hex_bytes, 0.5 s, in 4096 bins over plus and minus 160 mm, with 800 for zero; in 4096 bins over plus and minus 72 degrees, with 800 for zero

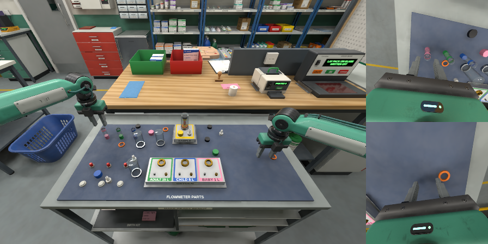R 372 546 396, 0 100 -1, 100 0 -1, 46. L -402 467 521, 0 100 1, 100 0 0, 36. Base. Head 0 41. Camera 581, 0 66 75, 100 0 0

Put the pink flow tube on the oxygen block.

857A417B18008008009457FF813A3F7FF7FF80EACB800800800800800
